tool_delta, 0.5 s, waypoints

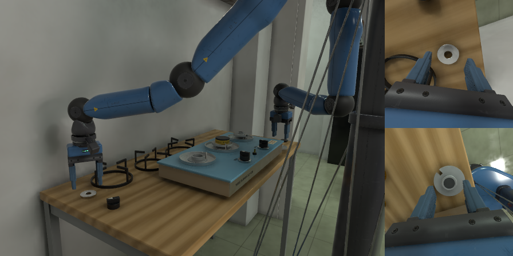R 447 316 1314, 10 99 11, 72 0 -69, 53. L -317 348 776, 0 100 0, -89 0 -45, 64. Base. Camera 394, 0 22 98, 100 -2 0

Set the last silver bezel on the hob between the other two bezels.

R494501544501500491500 L500500500 B500500500
